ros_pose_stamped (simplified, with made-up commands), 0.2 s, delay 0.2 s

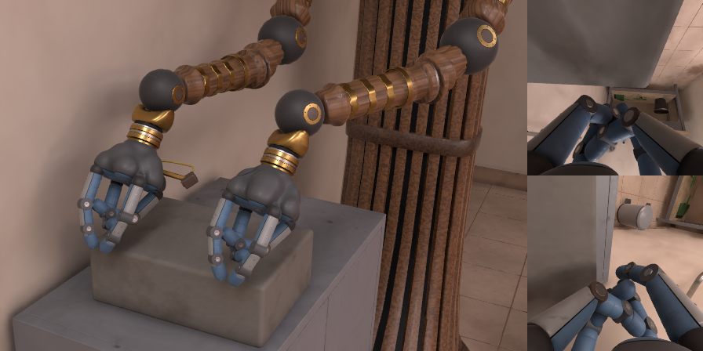R 981 -251 142, 60 -3 -80, 61 -62 49, 0, tips 0 36 117, 15 0 179, 0 18 180, 20 1 138. L 969 -9 143, 59 -11 -80, -54 69 -49, 0, tips 0 -36 117, -18 0 139, 0 -18 180, -15 0 179. Camera 1856 452 722, -84 -39 -38, -44 90 3
right_pose: {position: {x: 0.9806, y: -0.2511, z: 0.1421}, orientation: {x: 0.856, y: 0.408, z: 0.278, w: 0.152}}
right_gripper: {position: 0.0000}
right_thumb: {thumb_x: 0.0000, thumb_y: 0.0358, thumb_z: 0.1169}
right_index: {index_x: 0.0150, index_y: 0.0000, index_z: 0.1791}
right_middle: {middle_x: 0.0000, middle_y: 0.0179, middle_z: 0.1803}
right_ring: {ring_x: 0.0198, ring_y: 0.0005, ring_z: 0.1377}
left_pose: {position: {x: 0.9690, y: -0.0094, z: 0.1427}, orientation: {x: -0.357, y: 0.878, z: -0.169, w: 0.269}}
left_gripper: {position: 0.0000}
left_thumb: {thumb_x: 0.0000, thumb_y: -0.0361, thumb_z: 0.1173}
left_index: {index_x: -0.0176, index_y: -0.0005, index_z: 0.1392}
left_middle: {middle_x: 0.0000, middle_y: -0.0182, middle_z: 0.1801}
left_ring: {ring_x: -0.0149, ring_y: 0.0000, ring_z: 0.1790}

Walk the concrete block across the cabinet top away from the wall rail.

right_pose: {position: {x: 0.9758, y: -0.2516, z: 0.1044}, orientation: {x: 0.874, y: 0.421, z: 0.212, w: 0.116}}
right_thumb: {thumb_x: 0.0000, thumb_y: 0.0345, thumb_z: 0.1212}
right_index: {index_x: 0.0152, index_y: 0.0000, index_z: 0.1786}
right_middle: {middle_x: 0.0000, middle_y: 0.0152, middle_z: 0.1786}
right_ring: {ring_x: 0.0272, ring_y: 0.0003, ring_z: 0.1245}
left_pose: {position: {x: 0.9655, y: -0.0101, z: 0.1060}, orientation: {x: -0.362, y: 0.890, z: -0.146, w: 0.235}}
left_thumb: {thumb_x: 0.0000, thumb_y: -0.0340, thumb_z: 0.1217}
left_index: {index_x: -0.0256, index_y: 0.0003, index_z: 0.1246}
left_middle: {middle_x: 0.0000, middle_y: -0.0157, middle_z: 0.1790}
left_ring: {ring_x: -0.0157, ring_y: 0.0000, ring_z: 0.1790}
